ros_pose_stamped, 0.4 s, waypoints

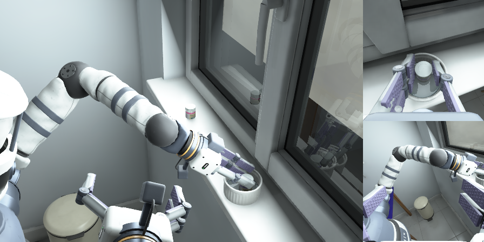R 264 -106 234, 21 95 -24, 89 -28 -36, 120. L 546 17 57, 77 -26 -59, -32 -95 0, 30. Camera 192 -515 644, 29 77 -57, 93 -35 -1
right_pose: {position: {x: 0.2644, y: -0.1060, z: 0.2340}, orientation: {x: -0.695, y: -0.367, z: -0.399, w: 0.472}}
right_gripper: {position: 0.1200}
left_pose: {position: {x: 0.5463, y: 0.0172, z: 0.0566}, orientation: {x: 0.880, y: -0.143, z: 0.447, w: 0.072}}
left_gripper: {position: 0.0305}

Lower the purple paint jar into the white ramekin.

left_pose: {position: {x: 0.5463, y: 0.0172, z: 0.0566}, orientation: {x: 0.880, y: -0.143, z: 0.446, w: 0.072}}
left_gripper: {position: 0.0455}
